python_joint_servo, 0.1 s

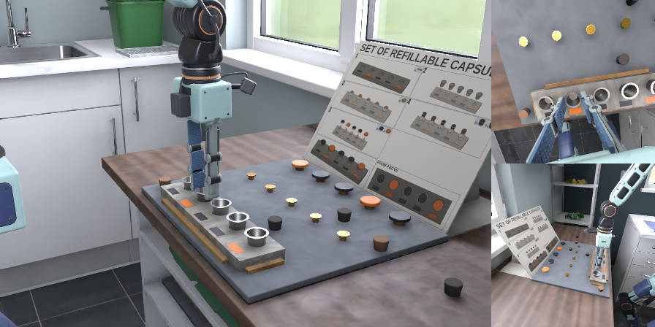R joints 6 27 4 125 -4 29 2, 420 -12 63, 0 0 -100, -1 -100 0, 35. Torso joints 353. Camera -34 -797 424, 53 77 -34, 82 -57 0
arm.servo_j([0.099, 0.465, 0.077, 2.179, -0.068, 0.498, 0.034])
arm.gripper.move(0.035)
torso.move(0.353)

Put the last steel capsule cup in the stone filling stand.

arm.servo_j([0.099, 0.468, 0.076, 2.178, -0.068, 0.496, 0.034])
arm.gripper.move(0.051)
